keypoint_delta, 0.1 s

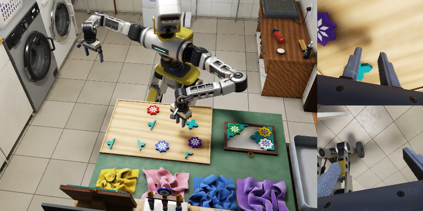R -436 1219 1594, 0 100 0, -81 0 58, 110. L 75 1334 1141, 0 100 0, -71 1 71, 30. Base. Camera 1413, -2 72 69, 100 3 0

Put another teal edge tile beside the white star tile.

R500500500 L449500508495500495503500505 B500500500
